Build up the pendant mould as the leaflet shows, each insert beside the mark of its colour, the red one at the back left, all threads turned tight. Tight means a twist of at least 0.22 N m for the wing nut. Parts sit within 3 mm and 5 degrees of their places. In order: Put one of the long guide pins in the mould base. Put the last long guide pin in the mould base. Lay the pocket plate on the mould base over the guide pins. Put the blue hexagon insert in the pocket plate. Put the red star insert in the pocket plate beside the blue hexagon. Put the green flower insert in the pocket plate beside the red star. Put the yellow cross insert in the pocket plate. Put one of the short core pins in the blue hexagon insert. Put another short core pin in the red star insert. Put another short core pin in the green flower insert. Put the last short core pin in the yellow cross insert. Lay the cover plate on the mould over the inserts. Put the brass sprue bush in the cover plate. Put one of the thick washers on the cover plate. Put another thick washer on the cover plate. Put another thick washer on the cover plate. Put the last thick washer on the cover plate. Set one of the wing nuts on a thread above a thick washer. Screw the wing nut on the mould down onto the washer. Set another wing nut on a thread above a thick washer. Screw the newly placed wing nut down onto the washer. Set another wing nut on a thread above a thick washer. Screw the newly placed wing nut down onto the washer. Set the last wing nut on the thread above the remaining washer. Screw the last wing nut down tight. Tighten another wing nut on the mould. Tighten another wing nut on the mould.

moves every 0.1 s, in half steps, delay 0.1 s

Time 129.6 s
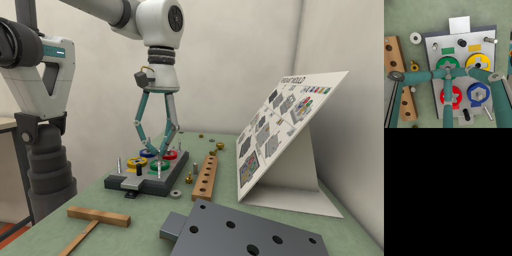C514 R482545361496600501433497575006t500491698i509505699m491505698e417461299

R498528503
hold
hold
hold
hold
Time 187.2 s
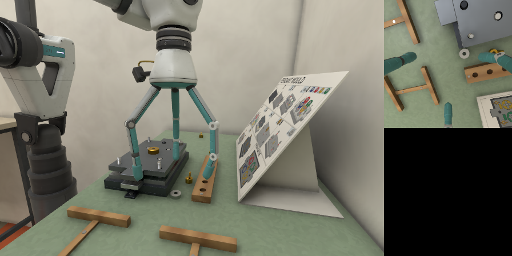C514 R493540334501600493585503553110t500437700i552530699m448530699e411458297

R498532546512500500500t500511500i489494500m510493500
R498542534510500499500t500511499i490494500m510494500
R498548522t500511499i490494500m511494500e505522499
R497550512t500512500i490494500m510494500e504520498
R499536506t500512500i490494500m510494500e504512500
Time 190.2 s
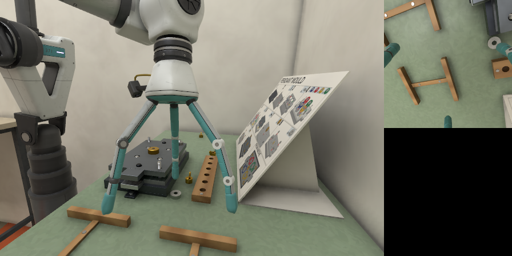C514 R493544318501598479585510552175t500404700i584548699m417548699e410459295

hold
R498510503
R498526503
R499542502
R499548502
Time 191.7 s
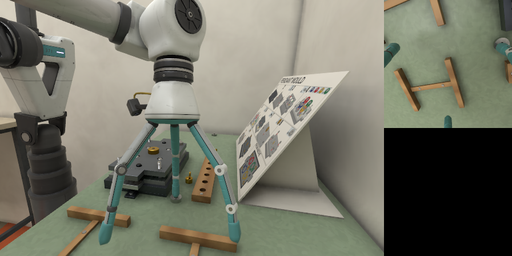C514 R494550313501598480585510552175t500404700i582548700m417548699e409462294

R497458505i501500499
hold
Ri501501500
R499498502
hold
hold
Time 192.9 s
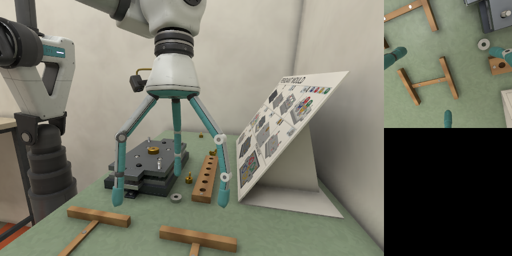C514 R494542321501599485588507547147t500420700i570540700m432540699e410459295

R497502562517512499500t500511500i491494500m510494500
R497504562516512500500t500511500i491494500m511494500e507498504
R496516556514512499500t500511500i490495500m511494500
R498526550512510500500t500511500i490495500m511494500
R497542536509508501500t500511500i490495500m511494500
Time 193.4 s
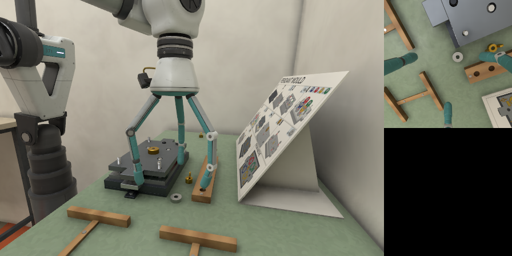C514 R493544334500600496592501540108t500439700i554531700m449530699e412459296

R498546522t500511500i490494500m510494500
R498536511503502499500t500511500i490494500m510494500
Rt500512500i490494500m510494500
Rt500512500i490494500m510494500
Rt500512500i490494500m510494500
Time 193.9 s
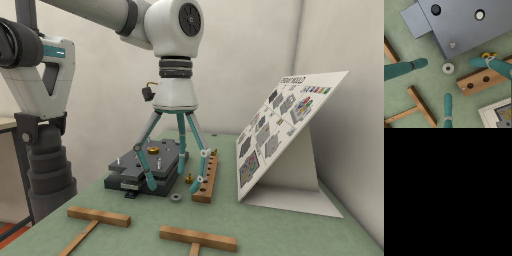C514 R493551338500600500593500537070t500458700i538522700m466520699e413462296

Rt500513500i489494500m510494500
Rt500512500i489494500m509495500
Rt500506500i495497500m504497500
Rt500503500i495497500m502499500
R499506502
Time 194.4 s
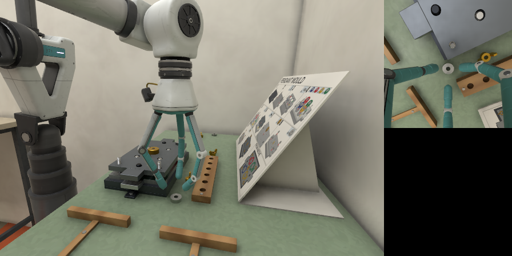C514 R493551338500600500593500537038t500475700i524514700m478512699e413462296

R499522502
R499540502
R499550502
R499546502
R498532503
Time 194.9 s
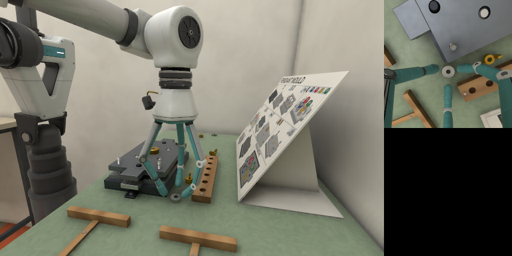C514 R493557338500600500593500537035t500476700i521512700m479512699e414466296

hold
hold
Rt500502500i499499500m501499500
Rt500506500i496498500m504497500
hold
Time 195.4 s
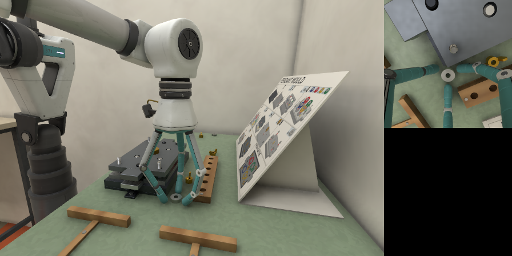C514 R493559338500600500593500537032t500478700i520511699m480511699e414466296

Rt500505500i496498500m504498500
R499506502t500503499i497498499m503498499
Rt500520493i476486490m524486490
Rt500535485i459476478m541476478
R498488503t500534485i460477478m540477478
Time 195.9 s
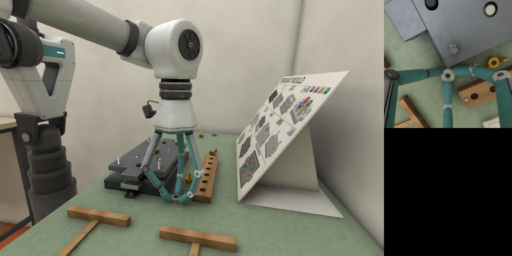C514 R493560338500600500593500537016t500485698i512508698m488508698e414467296

R498464503t500532486i463477479m537478479e494482499
R495428504t500529488i465477481m535477481e488468497
R490398505i466477481m534477481e482454498
R470388514
R445392525
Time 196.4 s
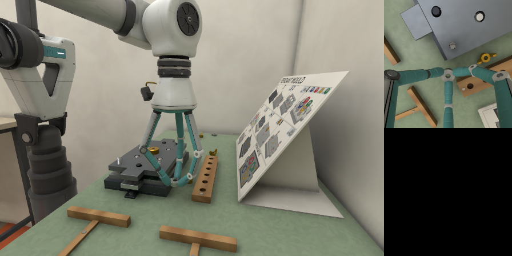C514 R492545339501600500593499537016t500486697i512508698m488508698e411460296

R416422538m533477481
R395452546e441484473
R383476553e440494472
R379490552e440496475
R396500547
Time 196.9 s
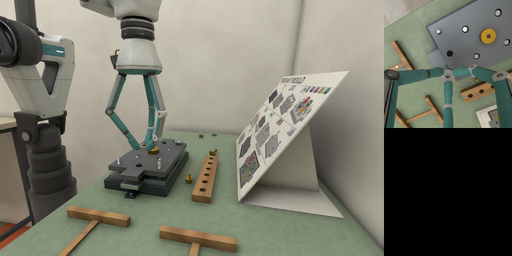C514 R471534348501600499593499537016t500486698i512508698m488508698e399456290

R420506535
R450508524
R476506513i467476481m534477481
hold
hold
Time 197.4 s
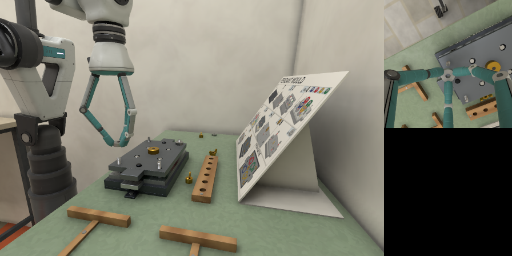C514 R460535352501600500593500537016t500486698i512508698m488508698e394456289

hold
R494514506
R490526508
R490534508
R493534507t500529488m533476481
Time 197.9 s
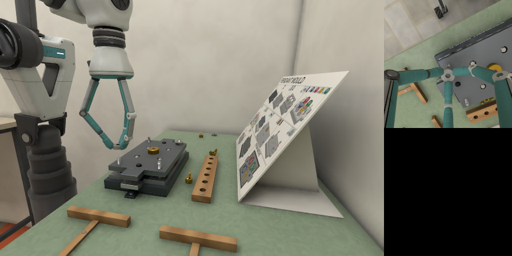C514 R459538353500600500593500537016t500486698i512508698m488508698e395458288

R497532505
R498530503
R499530502
R499528502
R499522502i466476481m534475481
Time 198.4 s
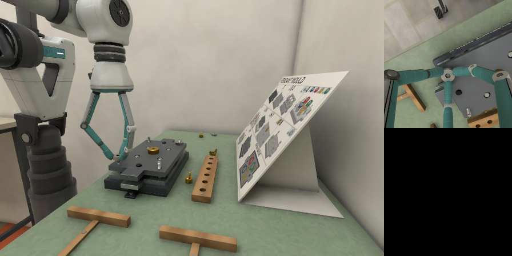C514 R459544353500600500593500537016t500486698i512508698m488507698e396460288

hold
hold
hold
Ri467476481m533476480
hold
Rt500515495i483487492m517487492
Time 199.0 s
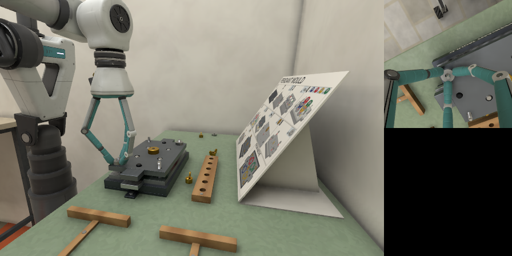C514 R459546353500600500593500537016t500485698i512508698m488507698e396461288

Rt500501500i499500500m500500501
Rt500499500i501501500m499500500
Rt500499500i501501500m499501500
Rt500498499i501500499m499501499
Rt500498500i502501500m499501500
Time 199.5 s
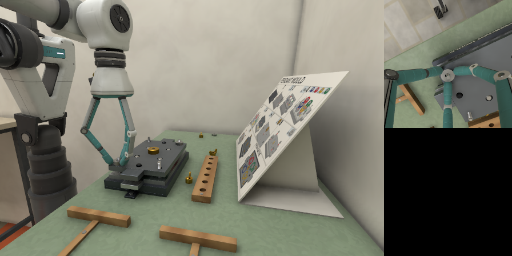C514 R459546353500600500593500537022t500482698i514509698m485509698e396461288

Rt500497500i502501500m498501500
Ri503501501m497502501
R498494503t500497501i504501501m496502501
R498480503t500497501i503501501e493486500
R498470503i503501501m498501500
R498464503
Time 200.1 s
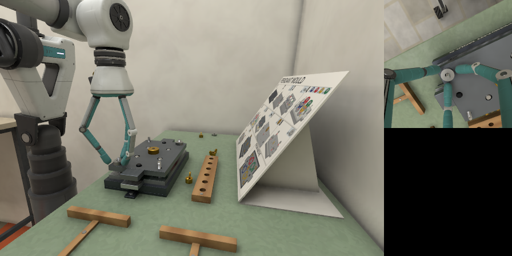C514 R459544353500600500593500537032t500477699i519511699m481511699e395459288

R496472502m499501500
R499482502
hold
hold
hold
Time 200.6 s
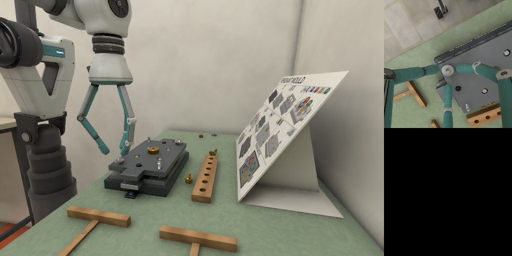C514 R459539353500600500593500537034t500477699i520511700m480512699e395458288

R513492517t500499501
R530484535
R559484564
R583490591
R599496610e624476581
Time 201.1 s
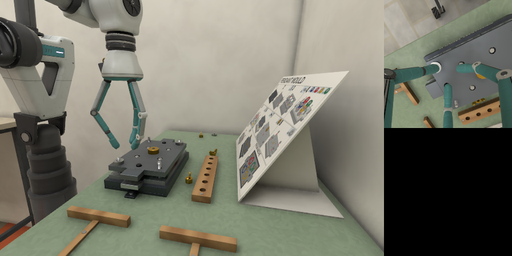C514 R467537362500600500593500537034t500476700i520511700m480512699e406454295

R606500619e624478592
R607500620e617484600
R607500620e608494603
R606500619e601500607
R600502613e588508605
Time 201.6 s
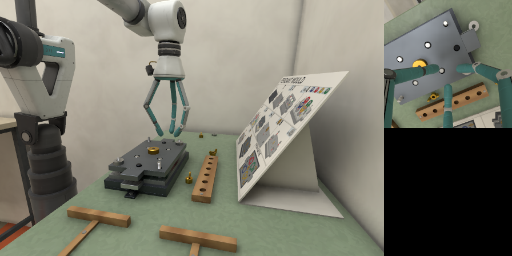C514 R490537387499600499593501537034t500476700i520511700m480512699e432451317

R582510592e568512588
R557518568e547518564
R531518538e524512533
hold
R502504504501500498500
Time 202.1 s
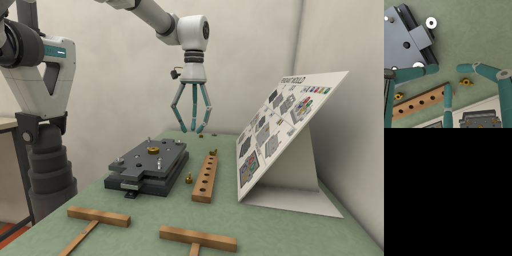C514 R502539400500600500593500537034t500476700i520511700m480512699e443453332

hold
hold
hold
R498500503 B501498505
B502493518
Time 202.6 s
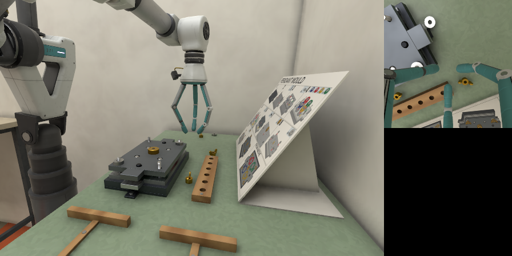C514 R502539401500600500593500538034t500476700i520511700m480512699e443453331

B505486536
B507479551
B509476559
B509476559
B508480552
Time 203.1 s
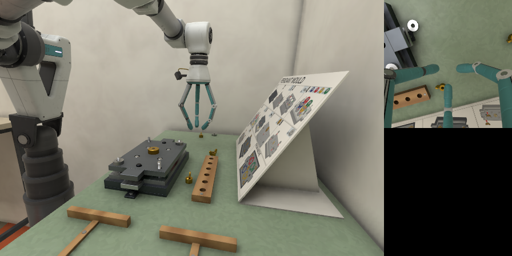C514 R507539416500600500584500554034t500476700i520511700m480512699e461453337

B506486538
B503494519
hold
hold
hold
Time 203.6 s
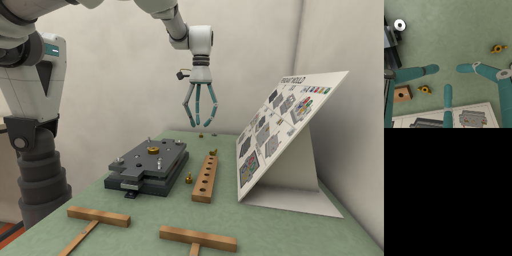C514 R508539423500600500580500560034t500476700i520511700m480512699e468453342

hold
hold
hold
hold
hold
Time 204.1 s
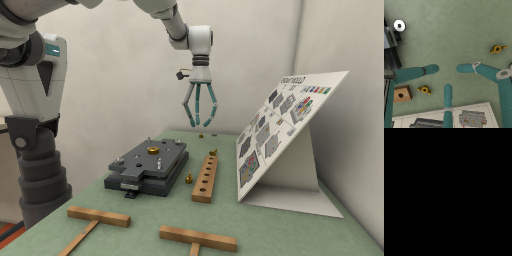C514 R508539423500600500580500560034t500476700i520511700m480512699e468453341

hold
R506494520500488500500
R521486543500476500500
R540486581500454500500
R556494612498436499500
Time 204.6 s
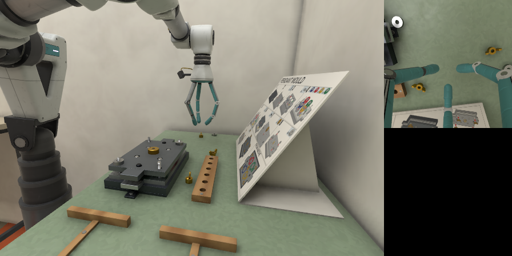C514 R512537428500600500572500569034t500476700i520511700m480512699e470454347

R564500633498422499500e520536651
R568508638498420499500e510540668
R562528629501424498500e502552665
R554554611501434498500e491564652
R537574574501454498500e489564606
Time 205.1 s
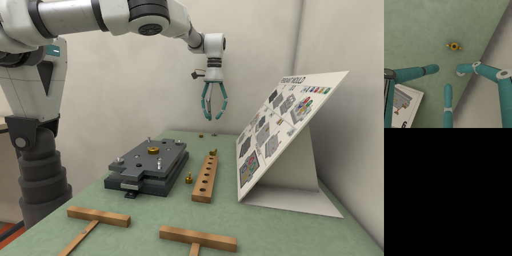C514 R525541456499600500525501597034t500476700i520511700m480512699e472463381

R521574539500474496500
R508552514
hold
R497510501
R497502501500500500500
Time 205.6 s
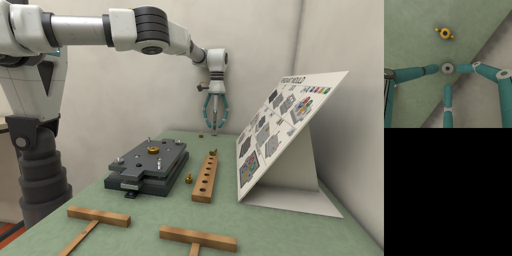C514 R528551461501600500514500599034t500476700i520511700m480512699e471470388

hold
hold
hold
R497520501
R498538499
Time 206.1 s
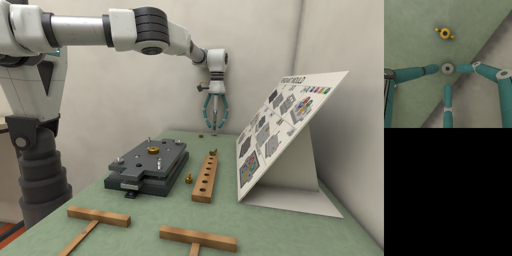C514 R528551461500600500514500599034t500476700i520511700m480512699e471470388

R498552499
R497550501
R496534502
hold
R497506501
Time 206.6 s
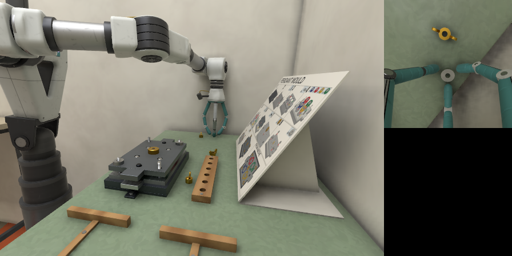C514 R528559461500600500514500599034t500476700i520511699m480512699e471475389

Ri500501500
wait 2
Rt500505499i496498500m503498500
Rt500505500
Rt500505500m503498500
Rt500503500i496498500m503498500
Rt500501500i499500500m500500501
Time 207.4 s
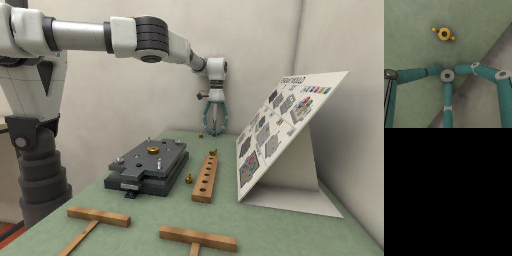C514 R528559461500600500514500599026t500481699i517510699m483510699e471475389

Rt500517494i480489492m520489492
Rt500532486i462478480m538478480
Rt500535484i458476476m543475475
R497488501t500527489i465480482m537478481
R497462501t500528488i462480479m539476478
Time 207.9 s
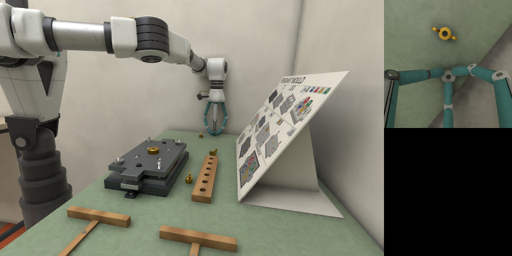C514 R528560461500600500514500599015t500488697i512506697m487509698e471475389

R493422496i461481480m539475478e500454493
R486386489i461482480m538475478e498430480
R465376469
R440392440
R416426411
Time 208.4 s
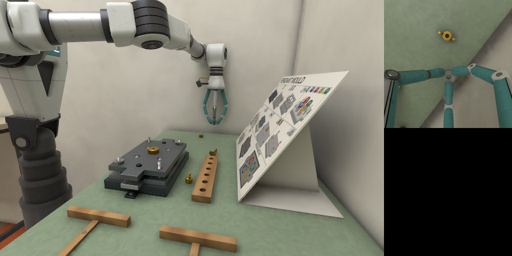C514 R525541458501600500514500599015t500488697i512506697m487509698e472462379

R401460393e497452344
R392484385i461482480m539474478e489462346
R389498383
R388502384
R388504384t500527489i462482480m539476479
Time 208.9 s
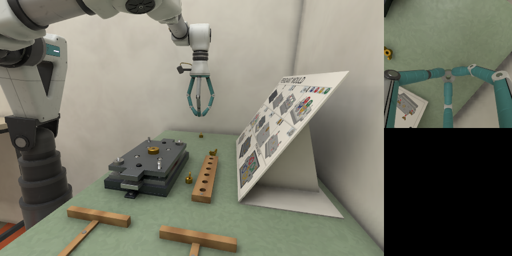C514 R505533434501600500514500599015t500488697i511507697m485508698e469453346

R388504384i464481481m540478478
R388502384t500525490i470479483m543483479e449494368
R390502386t500521492i482477489m545492481
R391502387t500510496i495475493m535501488
R403506398t500478511i528510514m482516512e435504392
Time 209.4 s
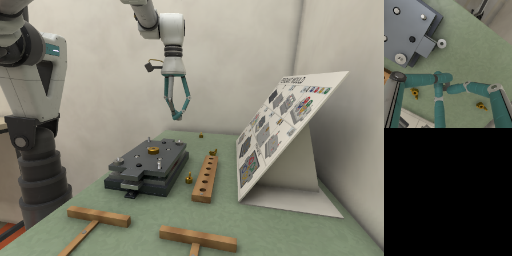C514 R482533409501600500514499599015t500508689i481502686m503486688e458452317

R422510420t500476510i530512513m480517511e443504413
R447510449i527510511e462506447
Ri514499503m497514502
hold
hold
